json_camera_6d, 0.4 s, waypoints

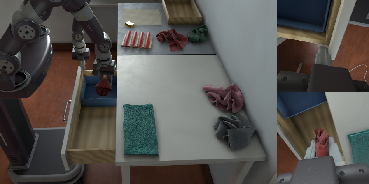R -151 -39 1192, -3 74 68, 99 11 -8, 28. L -324 -144 1506, -1 74 68, -100 3 -5, 0. Base. Camera 1015, 2 -74 -67
{"right": {"position": [-0.151, -0.039, 1.192], "rotation": [0.127, -0.670, 0.732, 0.992, 0.105, -0.075], "gripper": 0.028}, "left": {"position": [-0.324, -0.144, 1.506], "rotation": [0.059, 0.677, -0.733, -0.998, 0.031, -0.052], "gripper": 0.000}, "base": [0.000, 0.000, 0.000]}

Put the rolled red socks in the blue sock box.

{"right": {"position": [-0.151, -0.039, 1.192], "rotation": [0.126, -0.670, 0.732, 0.992, 0.107, -0.072], "gripper": 0.027}, "left": {"position": [-0.341, -0.143, 1.505], "rotation": [0.052, 0.666, -0.744, -0.998, 0.016, -0.055], "gripper": 0.000}, "base": [0.000, 0.000, 0.000]}
